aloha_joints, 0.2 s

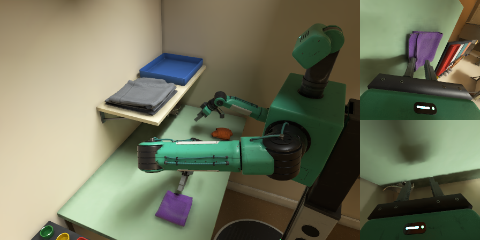R joints 13 35 -16 110 30 -72 16, 621 -311 112, 61 11 -79, -17 99 1, 50. L joints 79 22 -121 107 72 -105 103, 431 204 67, -4 69 -72, -16 71 69, 26. Torso joints 728. Base. Camera 63 836 953, 43 -71 -56, -85 -53 2
[1.372, 0.377, -2.103, 1.861, 1.262, -1.829, 1.805, 0.23, 0.234, 0.612, -0.285, 1.911, 0.516, -1.258, 0.278, 0.46, 0.728, 0.000, 0.000, 0.000]

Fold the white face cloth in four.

[1.411, 0.380, -2.102, 1.899, 1.272, -1.777, 1.826, 0.23, 0.234, 0.612, -0.285, 1.911, 0.516, -1.258, 0.278, 0.46, 0.729, 0.000, 0.000, 0.000]
